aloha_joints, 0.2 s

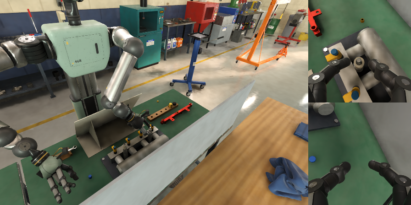R joints 79 75 -116 108 -7 -7 125, 578 -315 141, 64 39 -66, 77 -38 51, 30, tips 0 -25 144, 23 102 129, 0 23 146, -23 101 131. L joints 101 -14 -141 88 -76 -2 -24, 545 133 131, 33 58 -75, 85 -53 -4, 30, tips 0 24 145, 23 -102 129, 0 -23 146, -23 -102 129. Torso joints 877. Base. Camera 1022 -284 833, -58 54 -61, 65 76 5
[1.758, -0.239, -2.465, 1.534, -1.323, -0.031, -0.420, 0.24, 0.000, 0.024, 0.145, 0.023, -0.102, 0.129, 0.000, -0.023, 0.146, -0.023, -0.102, 0.129, 1.381, 1.313, -2.016, 1.891, -0.125, -0.128, 2.180, 0.24, 0.000, -0.025, 0.144, 0.023, 0.102, 0.129, 0.000, 0.023, 0.146, -0.023, 0.101, 0.131, 0.877, 0.000, 0.000, 0.000]

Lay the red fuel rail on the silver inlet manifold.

[1.813, -0.220, -2.431, 1.580, -1.345, -0.011, -0.422, 0.24, 0.000, 0.024, 0.145, 0.023, -0.103, 0.129, 0.000, -0.023, 0.146, -0.023, -0.103, 0.129, 1.382, 1.313, -2.016, 1.891, -0.125, -0.128, 2.180, 0.24, 0.000, -0.026, 0.144, 0.023, 0.102, 0.129, 0.000, 0.023, 0.146, -0.023, 0.103, 0.128, 0.877, 0.000, 0.000, 0.000]
